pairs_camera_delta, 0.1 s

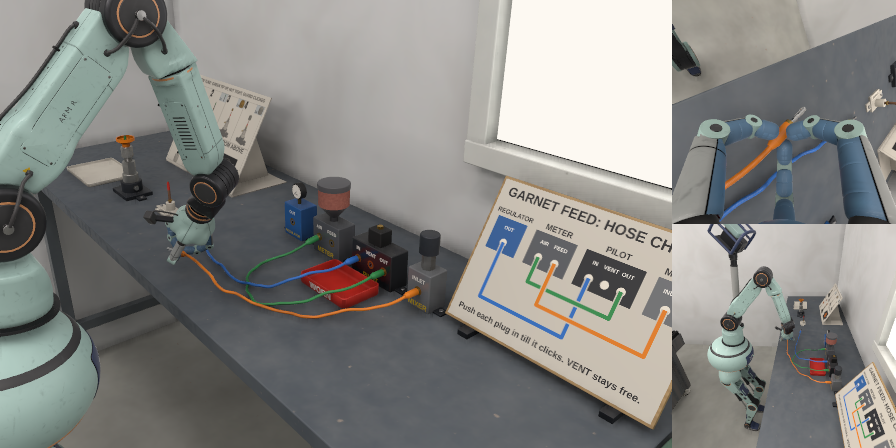R -345 62 1391, -44 57 69, 28 -65 71, 12, tips 0 -15 132, 11 5 131, -12 8 132. Base. Camera 1533, 0 -91 -42

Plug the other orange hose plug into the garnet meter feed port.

position x=+16 y=-25 z=-10 rotation rx=+2.3 ry=+5.4 rz=+5.7 grip=-12 thumb thumb_x=+0 thumb_y=+5 thumb_z=-4 index index_x=-2 index_y=-1 index_z=+0 middle middle_x=+6 middle_y=-7 middle_z=-6 | base forward=+0 left=+0 turn_left=+0.0
